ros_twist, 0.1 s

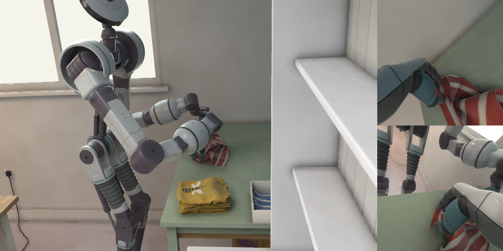R 416 109 801, 1 1 -100, -77 63 0, 40, tips 21 28 153, 30 88 155, 6 88 154. L 353 497 801, -3 0 -100, -11 -99 0, 26, tips 21 -35 153, 30 -84 155, 6 -80 154. Base. Camera 907 -1690 1685, -26 90 -35, 96 26 -7

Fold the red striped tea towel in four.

right_twist: {linear: {x: 0.000, y: 0.000, z: 0.000}, angular: {x: 0.00, y: 0.00, z: 0.00}}
right_gripper: {position: 0.040}
right_thumb: {thumb_x: 0.000, thumb_y: 0.000, thumb_z: 0.000}
right_index: {index_x: 0.000, index_y: 0.000, index_z: 0.000}
right_middle: {middle_x: 0.000, middle_y: 0.000, middle_z: 0.000}
left_twist: {linear: {x: 0.004, y: -0.001, z: 0.005}, angular: {x: 0.00, y: 0.00, z: 0.00}}
left_gripper: {position: 0.018}
left_thumb: {thumb_x: 0.000, thumb_y: 0.000, thumb_z: 0.000}
left_index: {index_x: 0.000, index_y: 0.000, index_z: 0.000}
left_middle: {middle_x: 0.000, middle_y: 0.014, middle_z: 0.000}
cmd_vel: {linear: {x: 0.000, y: 0.000}, angular: {z: 0.00}}
